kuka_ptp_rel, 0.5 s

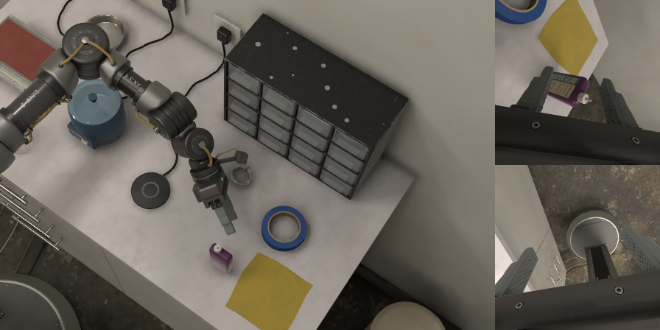R joints 143 -15 -134 82 -33 57 -163, 504 53 295, 0 0 -100, 0 -100 0, 110. L joints 36 94 -45 101 -31 12 -35, 522 568 145, 71 -30 -64, 35 -63 69, 60. Torso joints 766. Camera 821 116 1661, -21 36 -91, 82 57 3

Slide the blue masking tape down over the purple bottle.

R: PTP_REL {A1 0.04, A2 0.14, A3 0.03, A4 0.19, A5 0.00, A6 -0.11, A7 0.02}
L: PTP_REL {A1 5.91, A2 -15.62, A3 -1.83, A4 -24.46, A5 -7.26, A6 3.14, A7 -65.21}
L: GRIP(48.0)
